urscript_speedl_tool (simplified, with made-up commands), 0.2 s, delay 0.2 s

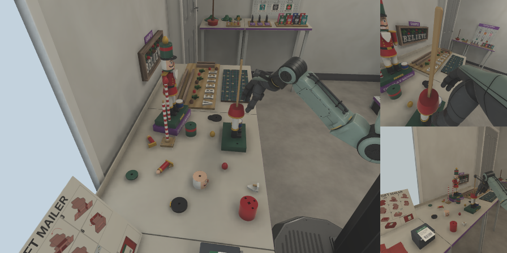R 226 539 863, -40 92 3, 7 -1 100, 71, tips 20 11 149, 30 101 150, 8 101 150, -13 49 80. Base. Camera 739, -2 61 80, 100 3 0

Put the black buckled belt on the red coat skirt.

speedl(in_tool([-0.003, 0.001, 0.000, 0.00, 0.00, 0.00]), a=5)
rq_move(99)
set_thumb([0.000, -0.006, 0.003])
set_index([-0.005, 0.008, 0.002])
set_middle([-0.002, -0.016, -0.005])
set_ring([0.000, 0.000, 0.000])
set_base([0.000, 0.000, 0.00])
